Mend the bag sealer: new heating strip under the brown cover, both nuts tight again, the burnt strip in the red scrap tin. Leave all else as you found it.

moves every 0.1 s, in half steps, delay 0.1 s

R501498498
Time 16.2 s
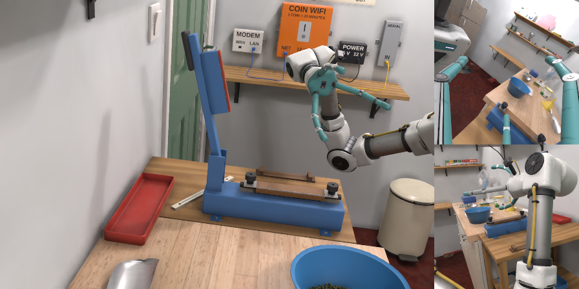C522 R585576503526508404404497474175t500404700i583548700m417548700e618643591

R500496492t500506500i495497500m505497500
R495492481t500512500i490494500m510494500
R495490479t500512500i490494500m510494500
R498492482t500511500i491495500m509495500
Rt500511500i490495500m510495500
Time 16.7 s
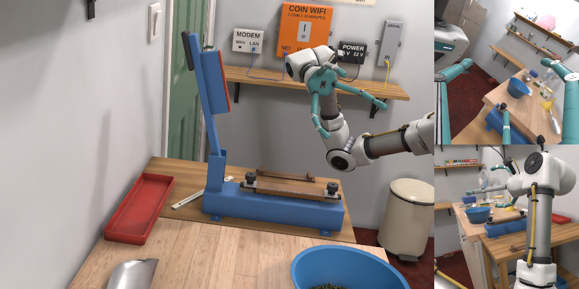C522 R585575501526508404404497474156t500416700i573542700m427542700e617642590

Rt500511500i491495500m509495500
Rt500511500i491495500m509495500
Rt500511500i491494500m509494500
Rt500511500i491494500m509494500
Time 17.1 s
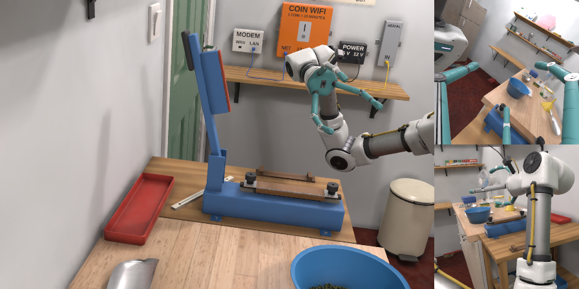C522 R585575500526508404404497474129t500430700i562536700m438536700e616642590

Rt500511500i490494500m510494500
R501498496t500511500i490495500m510495500
R501496496t500511500i490495500m510495500
Rt500512500i490494500m510494500
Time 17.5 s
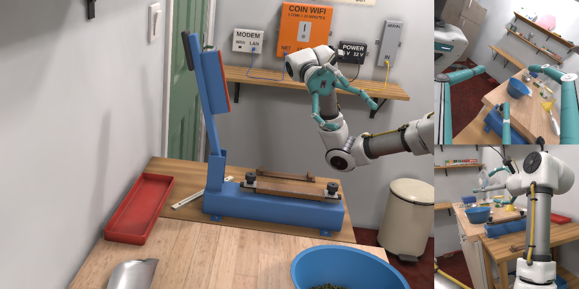C522 R585575500526508404404497474100t500445700i549528700m451528700e616642590

Rt500512500i490494500m510494500
Rt500512500i490494500m510494500
Rt500512500i489494500m511494500
Rt500512500i489494500m511494500
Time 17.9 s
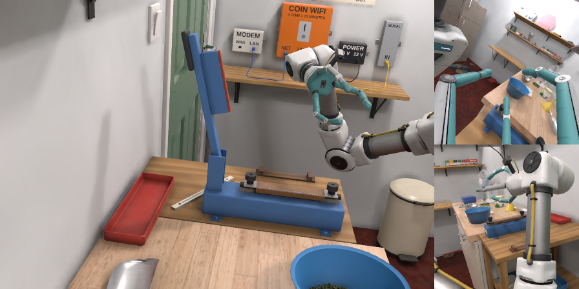C522 R585575500526508404404497474066t500463700i535520700m465520700e616642590

Rt500512500i489494500m511494500
Rt500506500i491494500m509494500
R503498495t500504500i495497500m505497500
R504496491501500504500t500506498i495497498m505497498
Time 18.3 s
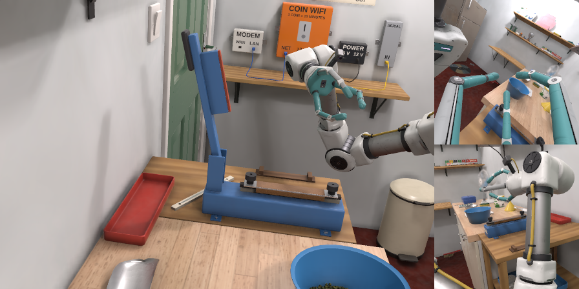C522 R585575500526508404404497474039t500475700i523513700m477513700e616642590

R505494485502498510500t500501500i499499500m501499500e492490502
R507488476504496516500t500499500e486480503
R509486467503494522500e481468506
R510482457505492530500e475458506
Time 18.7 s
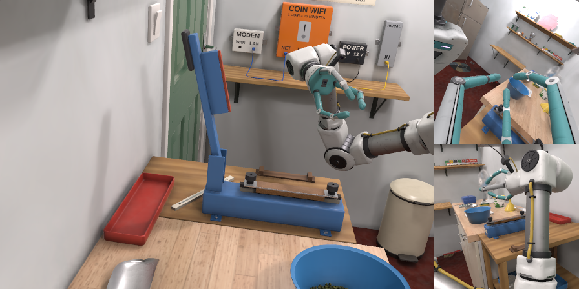C522 R585574498526510404404494473033t500477699i520511700m480511700e615640590

R514482447504490536500e469448507
R517480441506488544500e465438508
R522482433507486550500e463428509
R525482429508484554500e461416507
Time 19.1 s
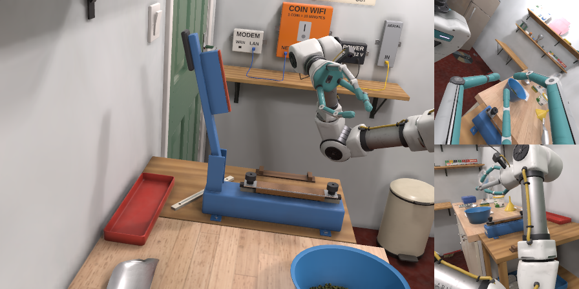C522 R587572491529518406408477467034t500477699i521511700m479511700e610632591

R527488424510480559500e463406507
R529492421511478563500e464398506
R529498421511476567500e466388506
R529506421512474569500e473382506
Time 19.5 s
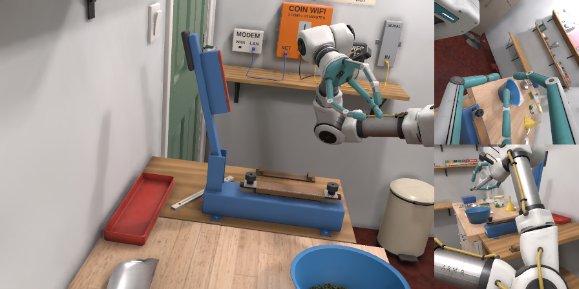C522 R591571480531532410424452457034t500477699i521511700m479511700e603617592

R526512424514472571500e479374505
R525520429515470573500e486368503
R520526436517468574500e494364501
R516534443517464574500e504362501
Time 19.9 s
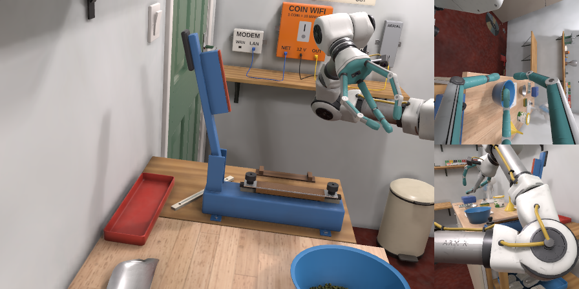C522 R595575467527553419460430441034t500477699i521511700m479511700e598591592

R510538453519464574500e512364497
R504542462521462571500e522364497
R496542472523462571500e529366493
R488544484524462566500e539368493
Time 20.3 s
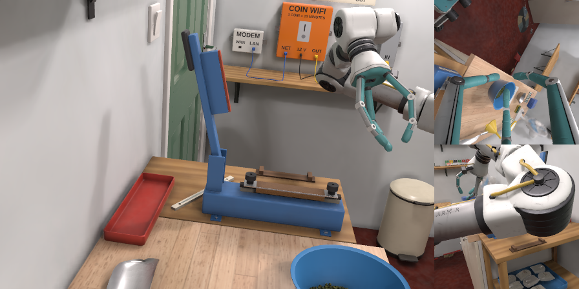C522 R596581461519568429498428430034t500477699i521511700m479511700e599574591

R482542494525462564500e545374492
R476538503526464560500e551380488
R472534511528466557500e554388485
R469528517527466553500e558396484
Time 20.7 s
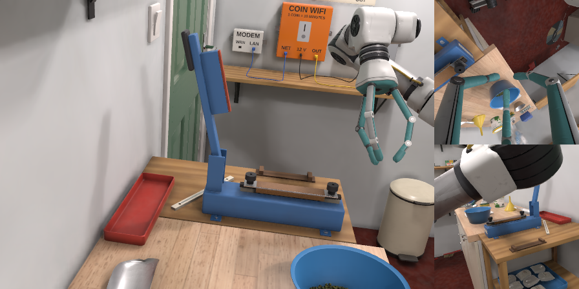C522 R593589460506581442537445426034t500477699i521511700m479511700e605553588

R468524522525468547500e561406488
R465518527524470544500e561416488
R466512530524474540500e559428490
R470508530523476536500e557436489
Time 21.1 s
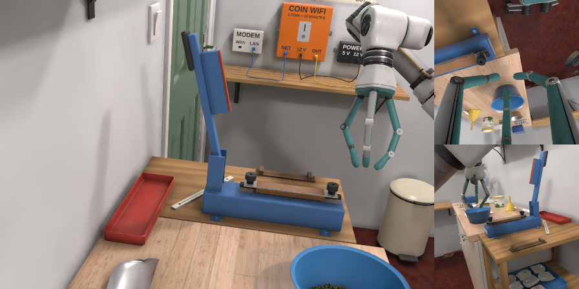C522 R586594465492589454563469429034t500477699i521511700m479511700e614536586

R472504529521480530500e551446490
R475500526518482525500e547454491
R479498523515486521500e542462494
R484498520512488518500e532472495
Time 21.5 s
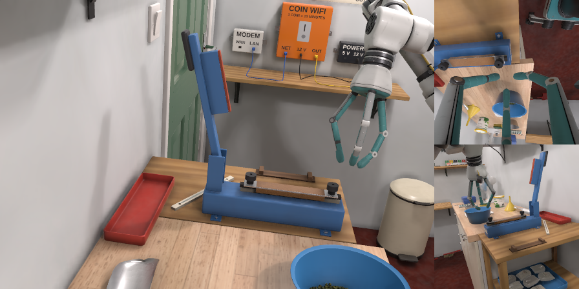C522 R581596470481591463575489435034t500477699i521511700m479511700e623526583

R487498515511492512500e524480497
R492498508508494508500e514488499
R497498503e506496501
Re503500503
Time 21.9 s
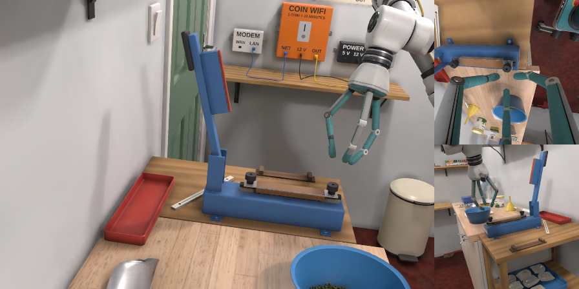C522 R578596474476591467579499439034t500477699i521511700m479511700e628522582

hold
hold
R498504492498538482500e473512490
R493510489496574466500e455514474
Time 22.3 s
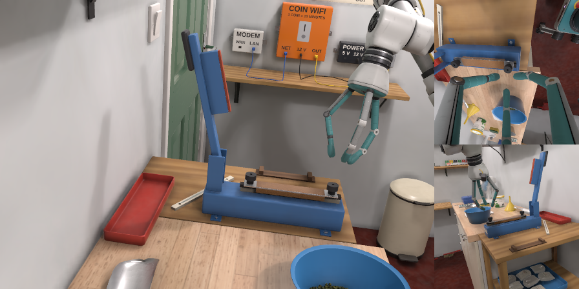C522 R577596474475591468580501440034t500477699i521511700m479511700e628522582

R490514484495604454500e444512455
R488516482497616453500e452500443
R490516484502622456500e453500441
R491516486505624458500e464490434
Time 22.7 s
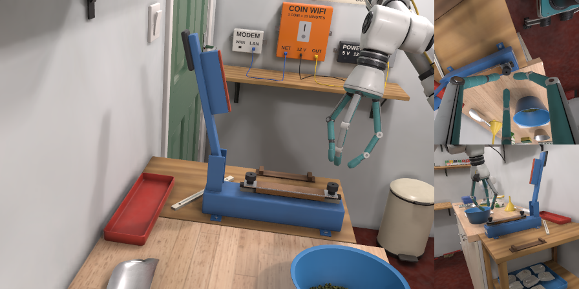C522 R576598473482595476542486410034t500477699i521511700m479511700e621523576

R491518486508626463500e462496435
R490518484509626467500e463502437
R492520483512628473500e464504434
R491522486513628476500e464510441
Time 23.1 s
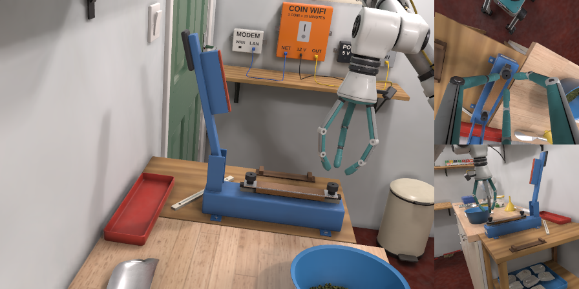C522 R575601472491599489472487405034t500477699i521511700m479511700e615521564

R493526489512624483500e474504449
R496530493509612488500e474512469
R499524496505580495500e480514486
hold
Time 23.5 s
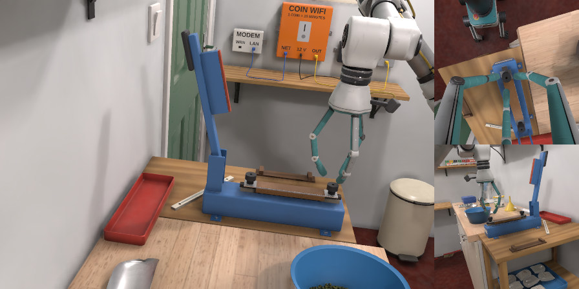C522 R574605471499600499417499444034t500477699i521511700m479511700e610522555

R500504498500518500500
hold
hold
hold
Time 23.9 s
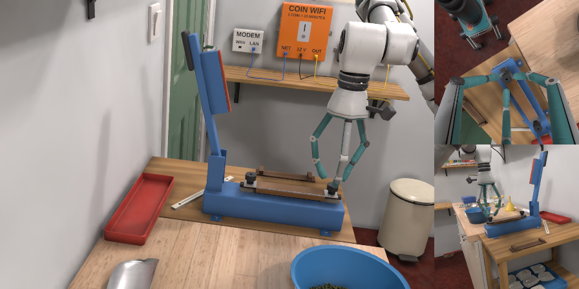C522 R574607471500600500408500462034t500477699i521511700m479511700e609523555

R501508498
R503518497t500502500i498500500m502500500
R503524497t500504499i493497498m507497498
R501524498t500502500i498499500m502499500
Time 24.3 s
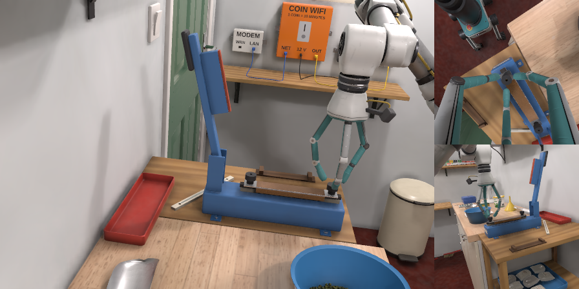C522 R574609471500600500408500462032t500478699i519511700m481511700e608524555

R501518498502498500500t500504500i496497500m504497500
R501514498i497498501m503498501
R501508496500496500500t500504500i496498500m504498500
R501504498500488500500t500504500i501500500m503498500
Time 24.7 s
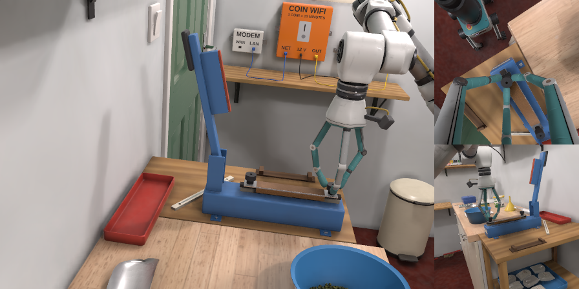C522 R574612471500600500408500461022t500482699i515509700m485508700e607525555

R501500498500450500500t500502499i495497498m504497498e482522512
R501500498500408500500t500509497i486492495m514492495
R501498498500372500500t500515495i477487491m522488491e458558522
R501498498500354500500t500512496i483490494m519492493
